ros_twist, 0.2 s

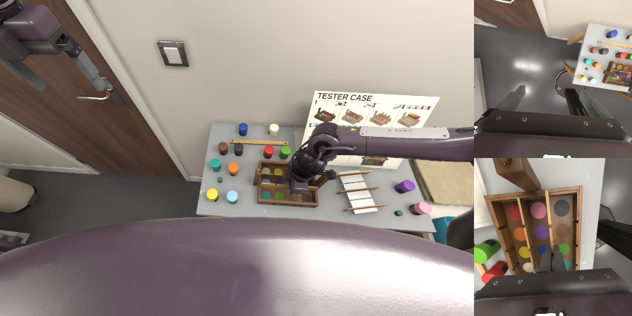R 352 -195 65, 1 3 -100, -100 7 0, 3. L 421 333 472, 0 0 -100, 0 -100 0, 110. Base. Head 0 62. Camera 120 1 729, 47 0 -88, 0 -100 0

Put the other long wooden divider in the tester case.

right_twist: {linear: {x: 0.000, y: 0.007, z: -0.024}, angular: {x: -0.09, y: 0.00, z: 0.00}}
right_gripper: {position: 0.000}
left_twist: {linear: {x: 0.001, y: 0.002, z: -0.001}, angular: {x: 0.00, y: 0.00, z: 0.00}}
left_gripper: {position: 0.110}
cmd_vel: {linear: {x: 0.000, y: 0.000}, angular: {z: 0.00}}
head: {pan: 0.00, tilt: 0.00}
